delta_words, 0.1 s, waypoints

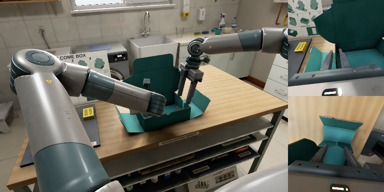R 183 454 731, -15 99 -1, 34 5 -94, 69. L -50 452 669, -27 55 79, 94 -2 33, 26. Base. Camera 539, -2 51 86, 100 5 0

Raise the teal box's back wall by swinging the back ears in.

R right 1 down 14 near 5 tipnear 2 ccw 1 tipright 1 open 1 L left 60 up 58 near 74 tipnear 10 cw 5 tipright 21 open 3 B500500500
